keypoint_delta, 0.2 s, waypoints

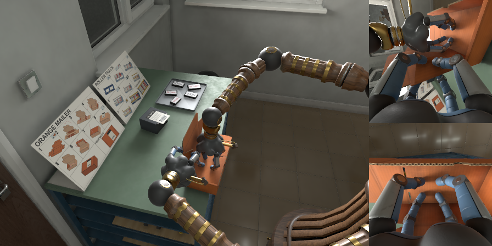R 100 942 766, 0 100 0, -90 0 -43, 45, tips 0 -33 179, 32 0 179, 0 32 179, -33 0 179. L -1 809 677, 31 42 85, 57 64 -52, 29, tips 0 20 177, 26 1 177, 0 -28 177, -24 0 178. Base. Camera 1783, -1 67 74, 100 2 0

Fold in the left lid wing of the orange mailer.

R501519500504500502495499497t500500500i504500503m501504502r501502500 L497501500483481516515518486t500493495i484499492m500515493r517500491 B500500500
